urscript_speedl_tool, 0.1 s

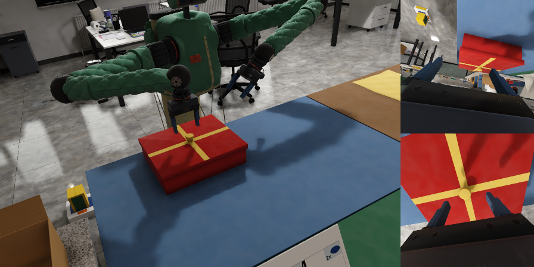R -116 596 1007, 0 100 0, -90 1 -44, 84. L 104 573 1245, -67 67 -32, 43 0 -90, 110. Camera 761, -5 53 84, 99 10 0

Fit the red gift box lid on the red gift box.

speedl(in_tool([-0.023, 0.047, -0.074, 0.00, 0.00, 0.00]), a=5) # right
rq_move(45) # right
speedl(in_tool([0.000, 0.000, 0.000, 0.00, 0.00, 0.00]), a=5) # left
rq_move(0) # left
